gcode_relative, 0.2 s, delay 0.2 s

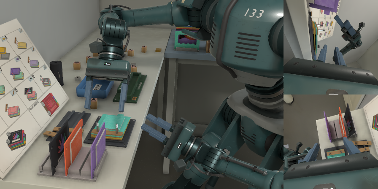R 457 -84 129, 35 44 -83, 79 -61 0, 79. L 334 -65 56, 59 -73 35, -31 20 93, 24. Base. Camera 753 637 517, -45 -79 -42, -87 48 2

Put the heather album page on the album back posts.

T1 G91 G1 X2.9 Y4.7 Z0.2 A-0.1 B0.1 C0.0 S25.7
